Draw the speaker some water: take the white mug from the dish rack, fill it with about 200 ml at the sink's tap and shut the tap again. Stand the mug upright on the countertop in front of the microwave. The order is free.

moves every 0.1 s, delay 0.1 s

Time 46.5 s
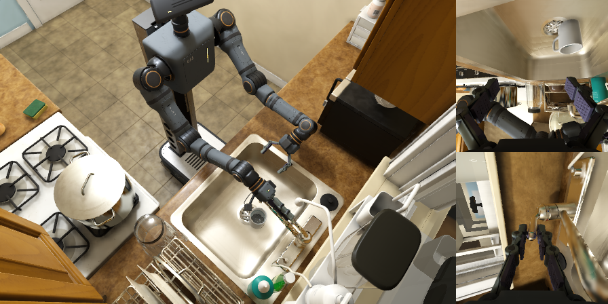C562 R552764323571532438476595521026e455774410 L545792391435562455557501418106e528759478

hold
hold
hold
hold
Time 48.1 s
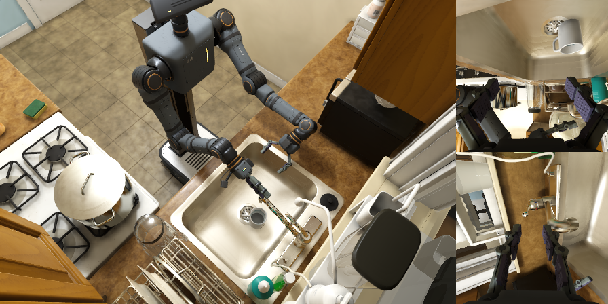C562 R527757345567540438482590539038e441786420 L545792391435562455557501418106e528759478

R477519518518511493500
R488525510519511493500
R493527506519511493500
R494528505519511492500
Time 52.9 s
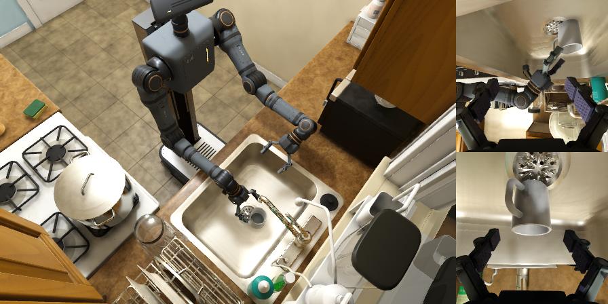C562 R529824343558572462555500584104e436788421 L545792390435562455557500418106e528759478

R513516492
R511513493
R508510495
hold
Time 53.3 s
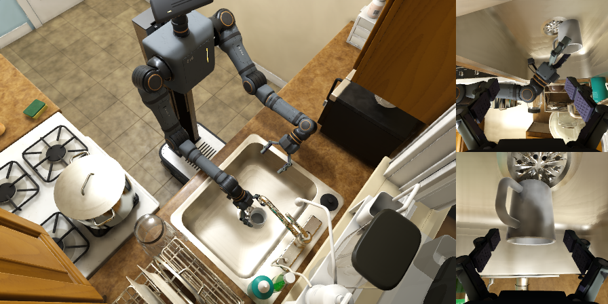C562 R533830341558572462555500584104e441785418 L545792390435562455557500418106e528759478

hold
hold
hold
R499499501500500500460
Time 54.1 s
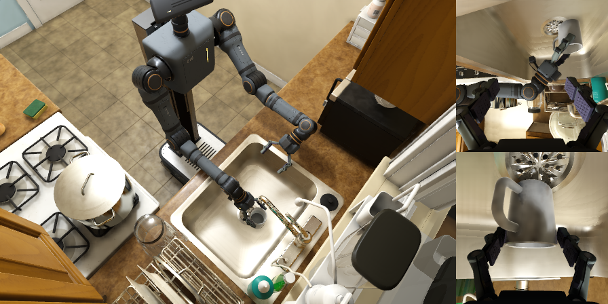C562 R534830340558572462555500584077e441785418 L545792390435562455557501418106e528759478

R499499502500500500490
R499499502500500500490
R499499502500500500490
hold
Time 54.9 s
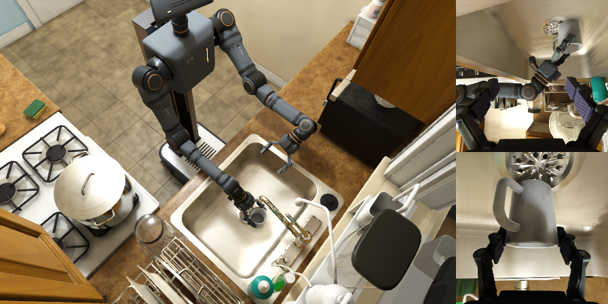C562 R534830340558572462555500584077e441785418 L545792390435562455557501418106e528759478

R499478503
R499468506
R499465508
R498473508
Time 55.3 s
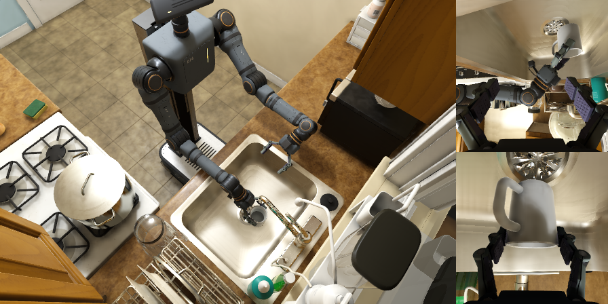C562 R533823342557573462555500584077e440786419 L545792390435562455557501418106e528759478

R499483505
hold
R500496501
hold
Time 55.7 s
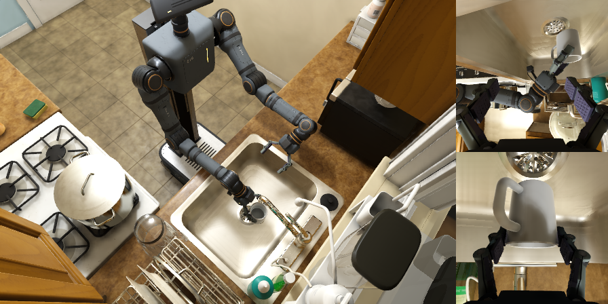C562 R533820343558572462555500584077e440786420 L545792390435562455557501418106e528759478

hold
hold
R500496502
hold
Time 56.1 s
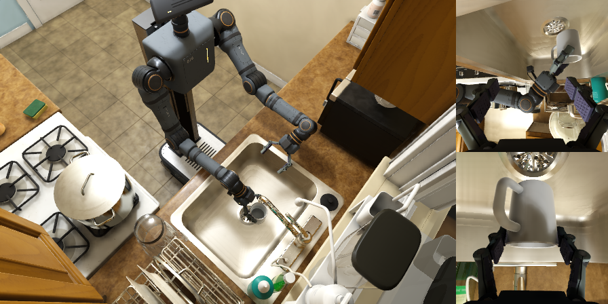C562 R533820343558572462555500584077e440786420 L545792390435562455557501418106e528759478

hold
hold
R499494506500496500500
R498492510500492500500
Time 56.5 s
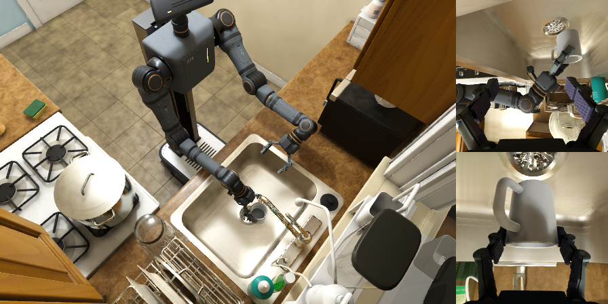C562 R533819343558572463554500584077e440786420 L545792390435562455557501418106e528759478

R498488516499486499500
R498487520499483499500
R498484523499480499500
R498482525500478500500
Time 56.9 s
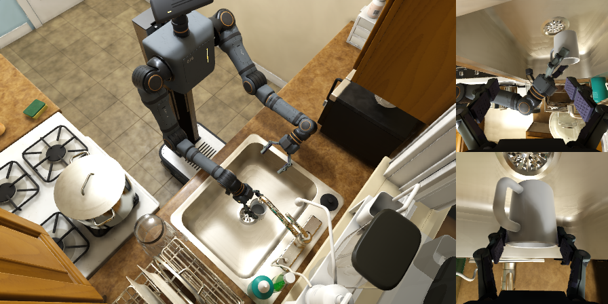C562 R533816349564572473538500592077e436787419 L545792390435562455557501418106e528759478

R498479526500477500500
R499477527500476500500
R499474528500476500500
R500471529500476500500
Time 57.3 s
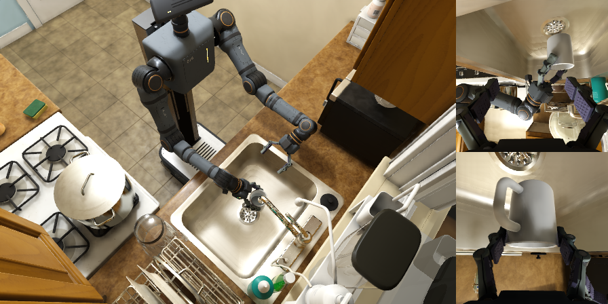C562 R533810357569572492512500599077e434786416 L545792390435562455557501418106e528759478

R499470529500477500500
R500469529500477500500
R499469529500477500500
R500469529500476500500
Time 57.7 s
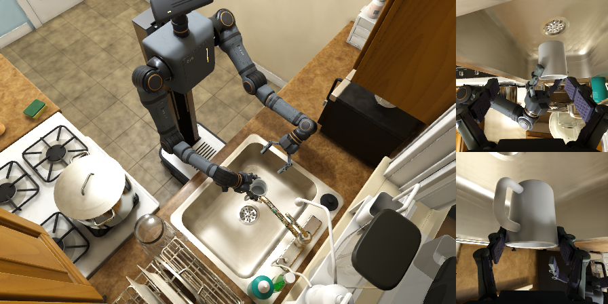C562 R532800367568572511485500599077e436784413 L545792390435562455557501418106e528759478

R499469529500476500500
R500470529500476500500
R501469530500477499500
R504469530500479499500
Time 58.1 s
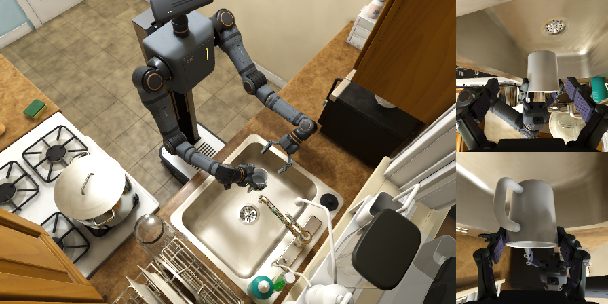C562 R533791376563572529459500591077e441781410 L545792390435562455557501418106e528759478

R512471532500483499500
R521475532500487500500
R527480530
R528484525
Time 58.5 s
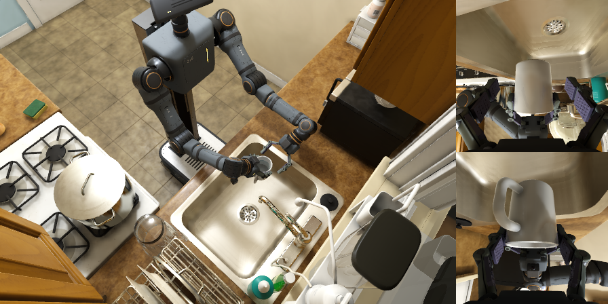C562 R538783386557572539444500583077e451778412 L545792390435562455557501418106e528759478

R524488520
R519490515
R511493510 L498498502
hold
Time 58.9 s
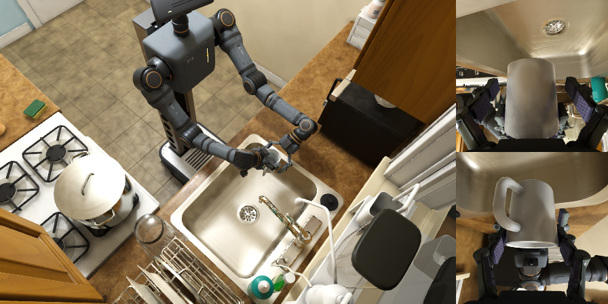C562 R546780391557572539443500582077e458775417 L545792391435562455557501418106e528759478

hold
hold
hold
hold
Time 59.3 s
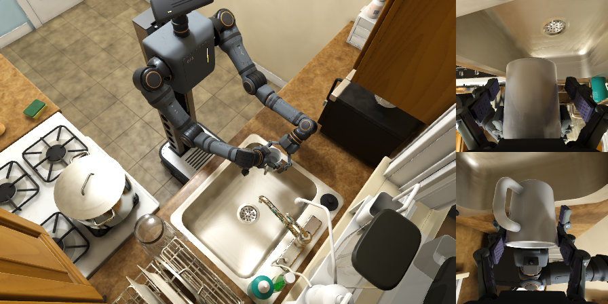C562 R546780392557572539443500582077e458775417 L545792391435562455557501418106e528759478

R498498501
R498498500
hold
hold
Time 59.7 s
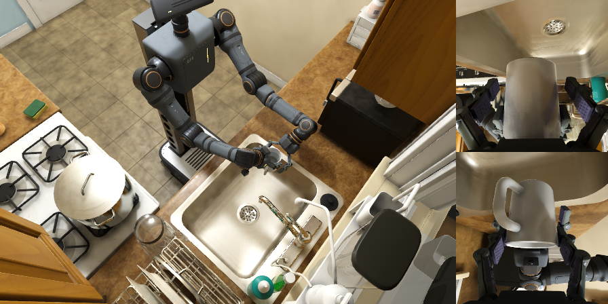C562 R546780391557572539443500582077e458775417 L545792391435562455557501418106e528759478

R499498501
hold
hold
L499498502499500500460
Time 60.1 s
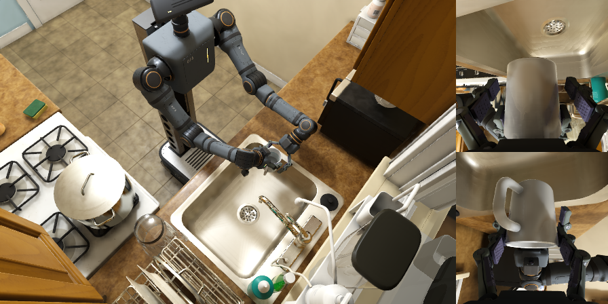C562 R546780391557572539443500582077e458775417 L545792391435562455557501418106e528759478

L499499502499500500460
L499499502500500500460
hold
L498498502500500500460
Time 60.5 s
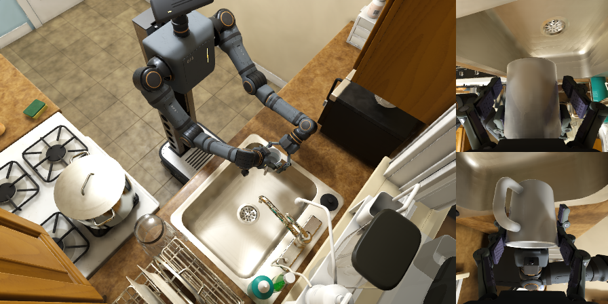C562 R546780391557572539443500582077e458775417 L545792391435561455557500418088e528759478

L498498502500500500460
L498498502500500500460
L498498502500500500490
L498498501500500500490
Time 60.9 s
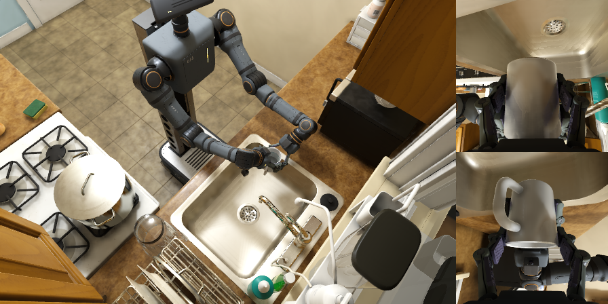C562 R546780391557572539443500582077e458775417 L545792391435562455557501418075e528759478

L498499501499500500490
hold
hold
L499498502500500499500
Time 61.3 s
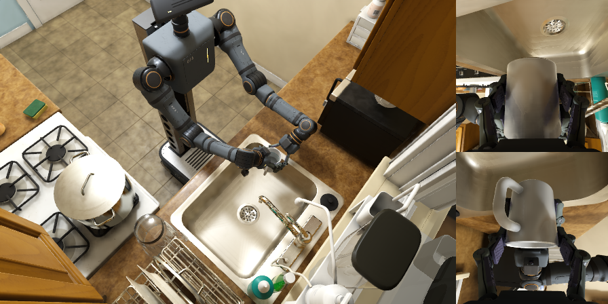C562 R546780391557572539443500582077e458775417 L545792390435561455557500418075e528760478

hold
hold
hold
hold
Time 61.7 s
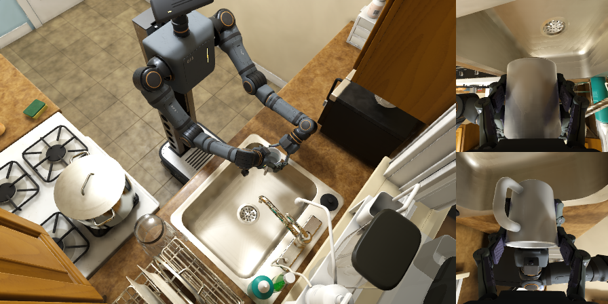C562 R546780391557572539443500582077e458776417 L545792391435562455557500418075e528760478

hold
L498498502
L497498502
hold
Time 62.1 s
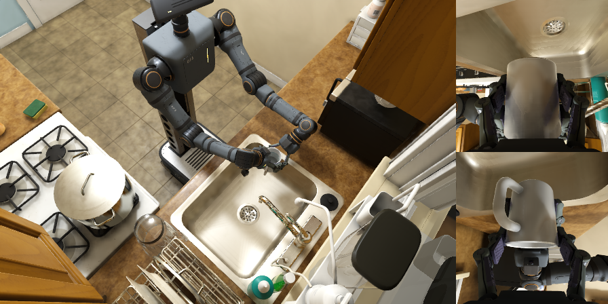C562 R546780391557572539443500582077e458776417 L545792391435562455557500418075e528760478

hold
hold
R500499501500500500529
hold
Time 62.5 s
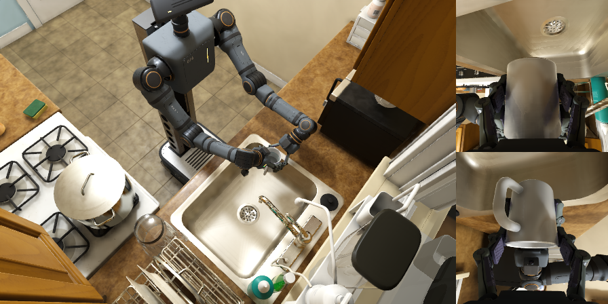C562 R546780391557572539443500582077e458776417 L545792391435562455557500418075e528760478

hold
hold
hold
hold
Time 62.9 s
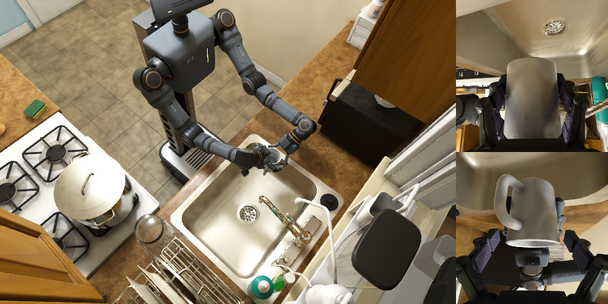C562 R546780391557572539443500582106e458775417 L545793391436562455557500418075e527760478

hold
hold
R493493498
R484481492
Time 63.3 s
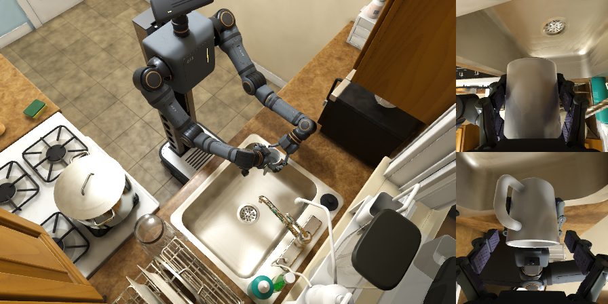C562 R546780391557572540443500582106e458775416 L545793391436562455557500418075e527760478

R476470486 L502495505
R472464482 L507491511500499500500
R473465483 L508489520500495500500
R476470486 L504489531500490500500
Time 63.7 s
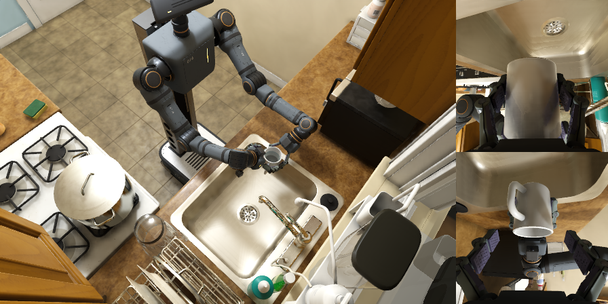C562 R538770385557572539443500582106e454773409 L547791393436562454558500419075e528762480

R482477491 L495490542499485501500
R489486496 L488490549499481501500
L486491555499479501500
L490493560500479501500
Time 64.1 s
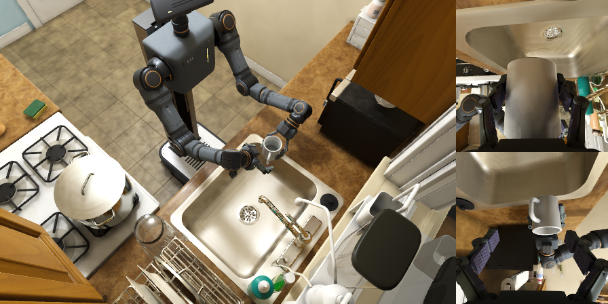C562 R533764383557572540443500582106e452771404 L545788408448562441574499433075e517780493

L498495563500481501500
R500499501 L509496564500485501500
L520498562500490501500
L530499560
